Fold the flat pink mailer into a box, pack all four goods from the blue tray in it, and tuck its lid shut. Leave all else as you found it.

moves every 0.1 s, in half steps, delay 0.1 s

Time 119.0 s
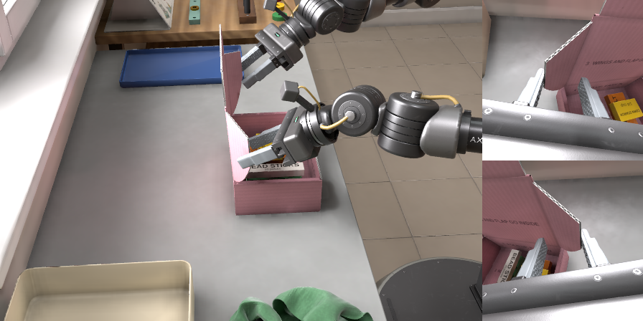C535 R490653542420554472467499594051e598627599 L493653475418554521525501597051e610626436

R517502476501530488475 L516504528498470487476
R512502478501530488500 L509502522499470489500
R505502479503528487481 L504502521499472489486
R494498488502522490500 L492498511499478489500
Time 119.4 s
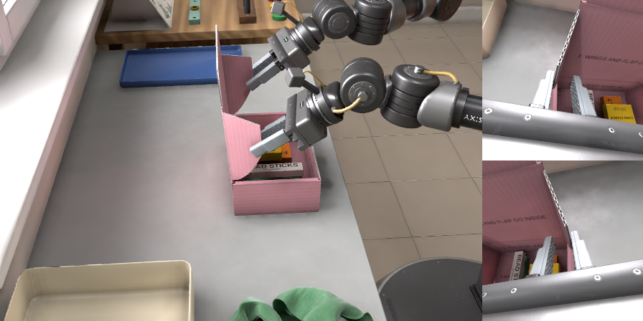C535 R493654538420559487484500599026e599628587 L496653479419559506508500600027e611628448

R487498496502516490500 L486496503500484491500
R487498500 L488498499
hold
L498500501499500498500
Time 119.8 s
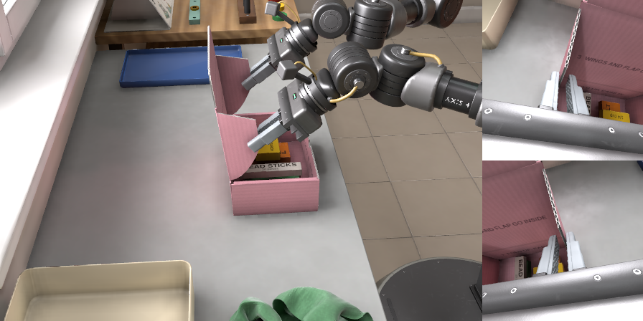C535 R491653537423564497495500600013e595627577 L494653480423563497496500600013e606627456

R502500499500500500487 L501500502499500498487
R499500498
hold
hold
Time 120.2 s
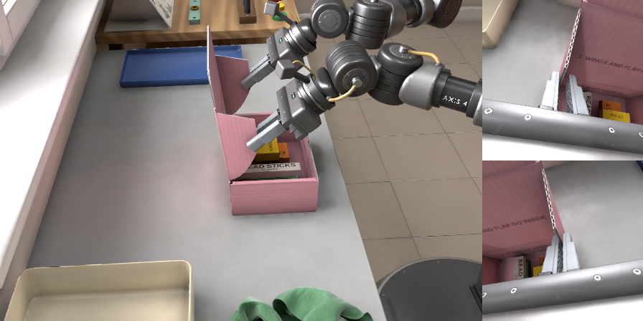C535 R491653537423564497496500600002e595627577 L494653481423564496496501600003e606627456

hold
hold
R503504501500500509500 L503504501500500509500
R506508499499500521500 L507508501499500521500
R516514501499500530500 L518514500499500530500
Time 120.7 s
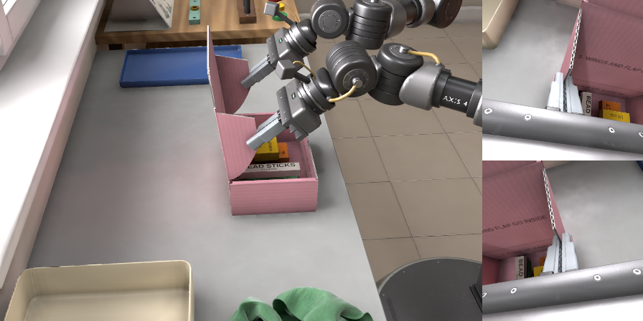C535 R491653537422563497496500600002e595627577 L494653481422563496496500600002e606627456

R525518501499500534500 L527518500499500534500
R530522501498500537500 L530522501498500537500
R528526502498500537500 L528526502498500537500
R525530501498500537500 L525530501498500537500
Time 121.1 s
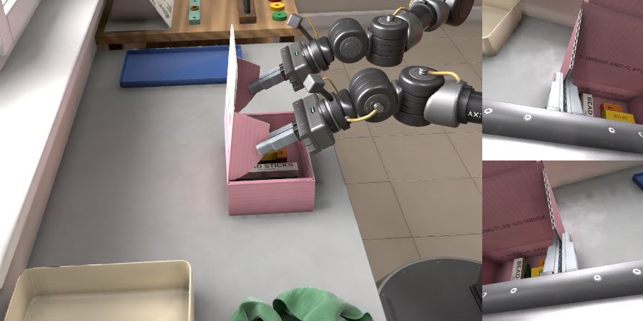C535 R496657537408539496496500600002e606628583 L499656481408539496495500600002e619628453

R523534502500500536500 L522534500497500535500
R521536501499500534500 L521536501497500535500
R518536500499500530500 L518536500499500530522
R511526499500500513500 L510526502498500514500
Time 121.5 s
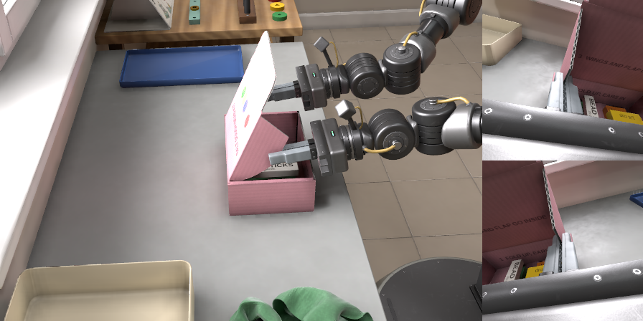C535 R500661537401513495495500600002e608628582 L503661481401513496495500600002e621628454

R504516500 L503516501500500500500
R502512499501500493500
L505502497
L545500500
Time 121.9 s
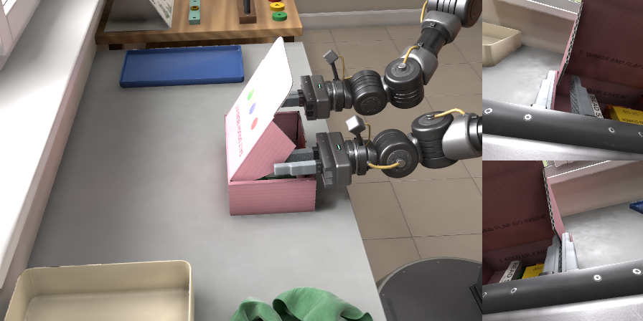C535 R502663537400503496496500600002e608628578 L504664481400506496496500600024e621628457

L580498495499502498500
L576486464493512495500
L544470428485524492516e544478357
L509448417478538488500
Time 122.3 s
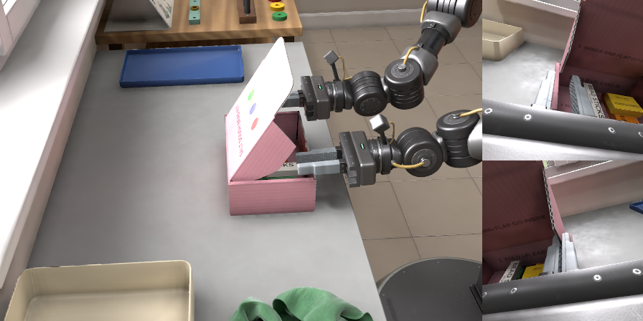C535 R502663537400503495495500600002e608628578 L517663477400509501501503600024e634626442

L491430428475546486500
R500510500 L473414451471552483500
L463406472470554481500
L457404486470556481500
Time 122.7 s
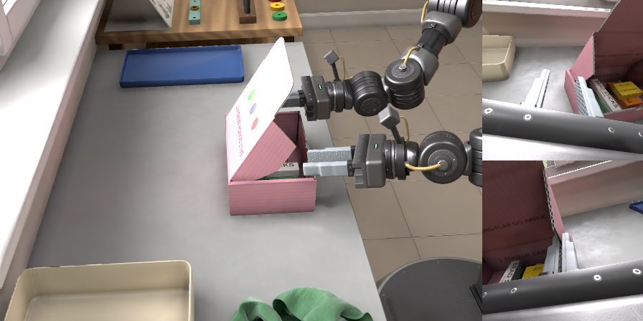C535 R502663537400503496496500600002e608628578 L516648464407522529533519592040e626613404

L456406493469556482524
L457414508469556482500
L459424530468558480500
L462438557467558479500
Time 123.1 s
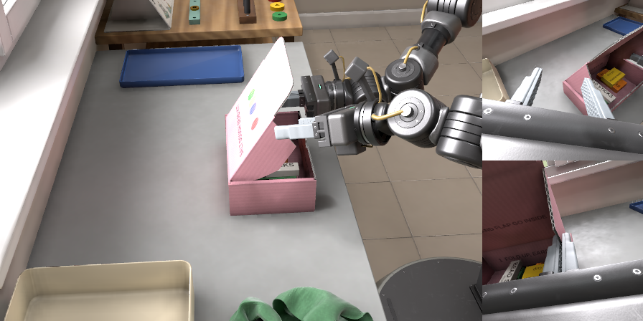C535 R502663537400503496496500600002e608628578 L508630465427541554567530568064e602593384

L465450576467558479500
L469462594469554480500
L470472605473550482500
L476488613477540485500
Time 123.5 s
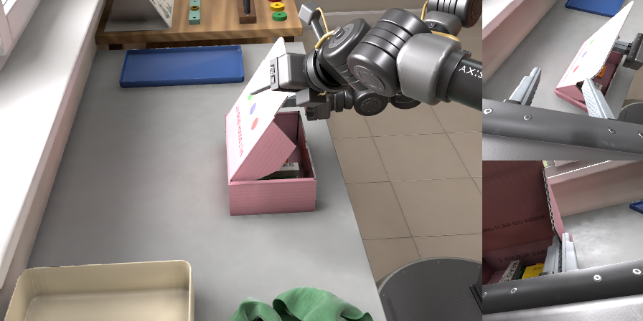C535 R502663537400503496496500600002e608628578 L502621480457563565590530531064e570584392

L483502616483532488500
L487514616487524491500
L490520608490518494500
L495514570494510496500
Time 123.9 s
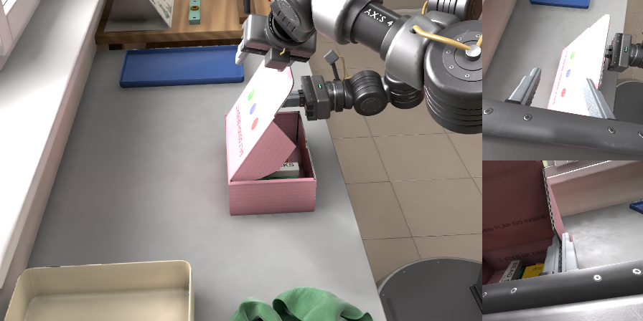C535 R502663537400503496495500600002e608628578 L498622503476573564596526507064e550582413

L498506528
hold
hold
hold
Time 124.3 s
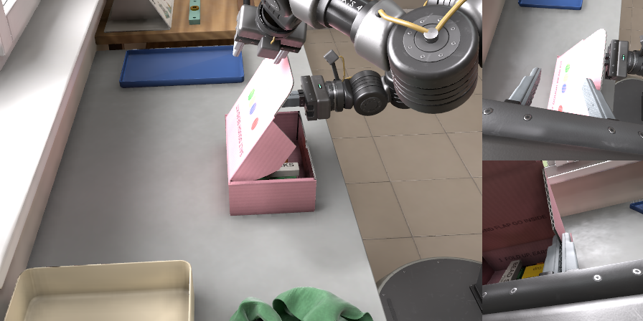C535 R502663537400503495495500600002e608628578 L498623509478574564597525504064e548582416

hold
L497500504
hold
hold
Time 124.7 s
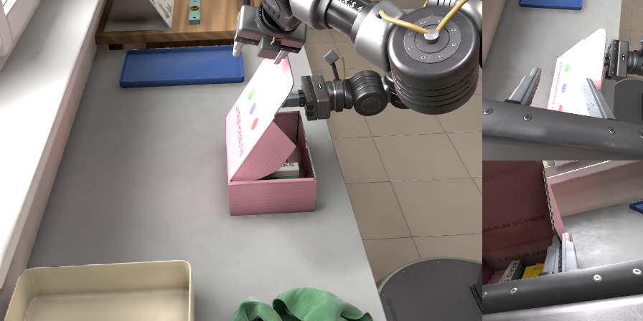C535 R502663537400503495495500600002e608628578 L498623509478574564597525504064e548582416

hold
L506508499499500498500
L517516498
L531528500498500496500
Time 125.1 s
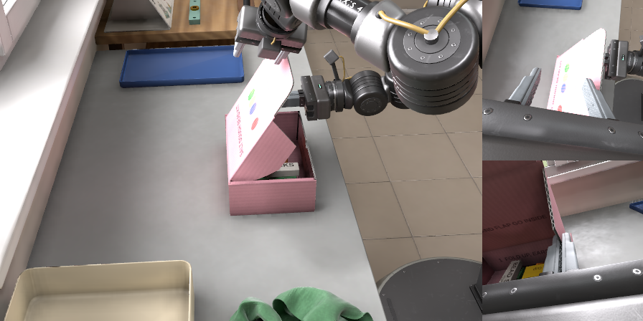C535 R502663537400503496495500600002e608628578 L498624509479574563597524504064e548582416

L538536501500500496500
L537550502500500496500
L530562501500500496500
L513568500499500494500
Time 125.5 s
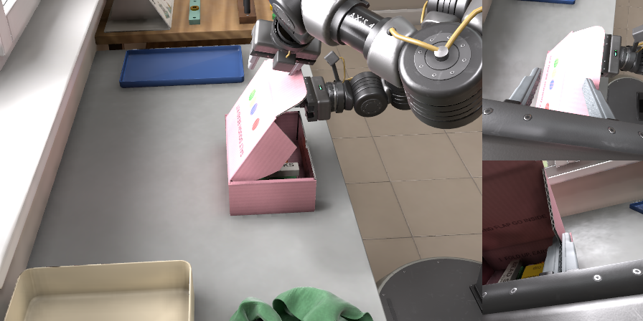C535 R502664537400503495495500600002e608628578 L506633509481575564598521504064e553588415

L496568500499500494496
L481560498
L474552497498500501480
L474538497497500513500e508510503
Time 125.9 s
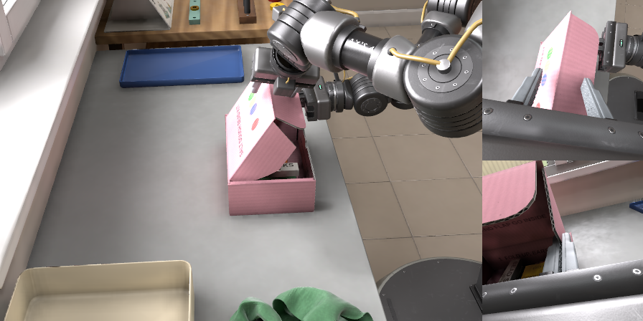C535 R502664537400504496496499600002e608628578 L505643509483575564598518504054e555591417

L476526501498498523475e517514494
L483520502498498519500
L487518502
L492518502
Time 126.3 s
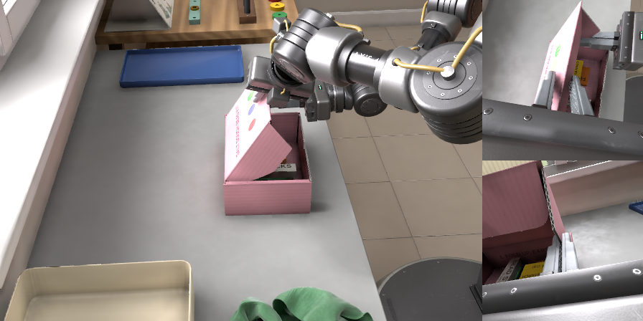C535 R502664537400504496496499600002e608628578 L501647508474573563595529505023e557593417

R500506500498498492522
L496512502500500500497
L498510501500500500508
R498506501497500495500
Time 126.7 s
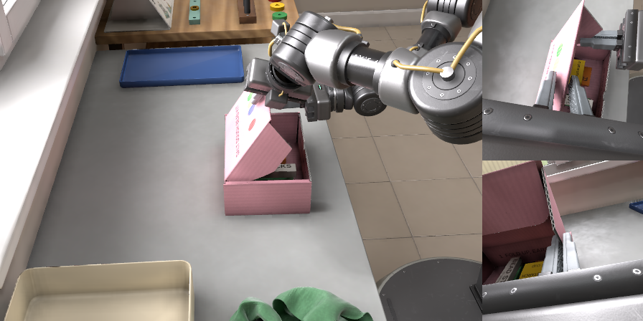C535 R502665537400505495495498600012e608628578 L500648509474573563595530505021e557594417

R496502502
hold
hold
R500502500500500500500 L498500501
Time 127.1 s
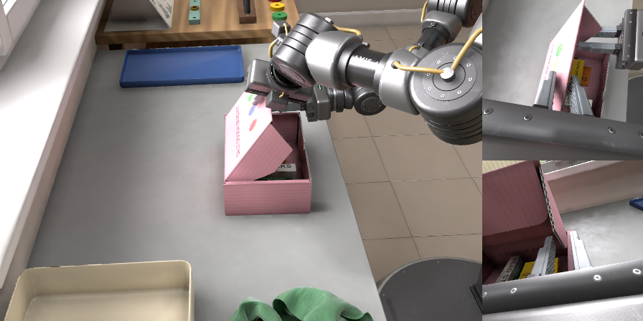C535 R502665537400506495495500600024e608628579 L500648509474573563595530504021e557594417

hold
hold
hold
hold
R545500500
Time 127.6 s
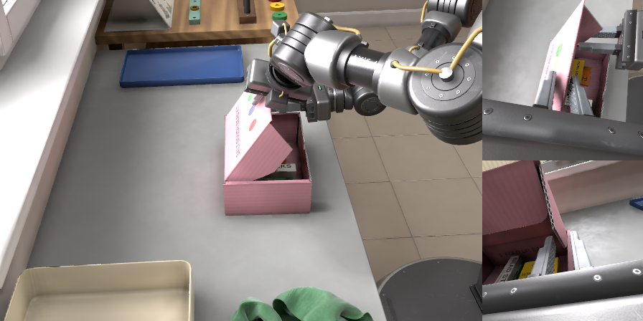C535 R502665537400506495495499600024e608628579 L500648509475573563596529505022e557594417

R592500500 L500504500501500502500
R622500501 L509510500500500513500
R615496505500500500536 L521520501501500524500
R576486522501496488500 L528530502500500531500
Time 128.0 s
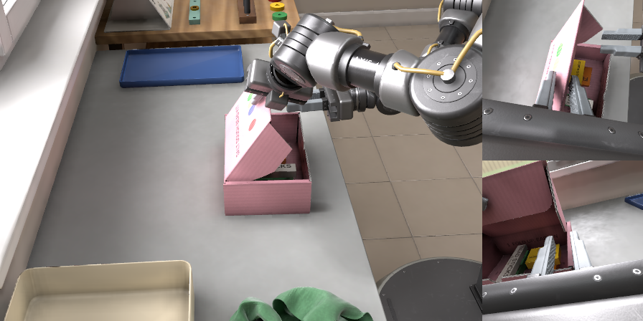C535 R520665537400507495495500600024e624627583 L501648509470571563594535504022e561596415

R538476544503492474500 L530534501499500534500
R514468558503488467500e520488615 L530538501500500536500
R509468563503486467500 L527540500500500536500
R509468558502486468500 L525540501500500536500
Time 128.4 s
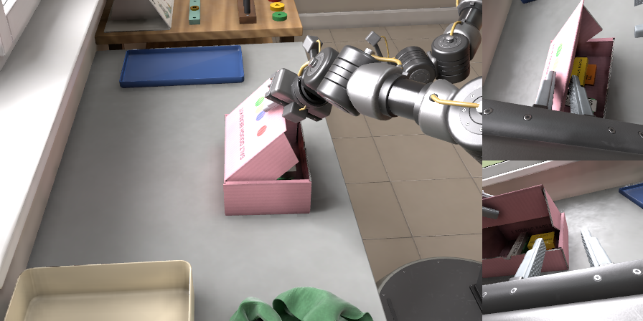C535 R528660546403524490489499599060e630625603 L507654509455562564583556504022e575605412

R511470553503488470500 L522542500500500536504
R507480532502492481500 L519542497498500532500
R503492514 L516538496498500523516
R499500503499500498500 L513530498497502504500
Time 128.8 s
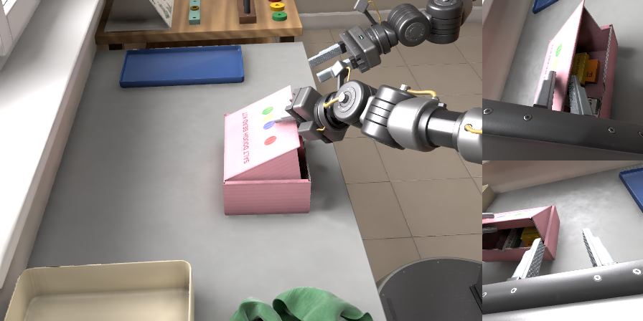C535 R530655554410540483482500598060e630621615 L511661509442550564568574504029e586612413

L508520498498502483514
R497500499 L508514498498502470500
L506508499497502463509
L508504498498504461500
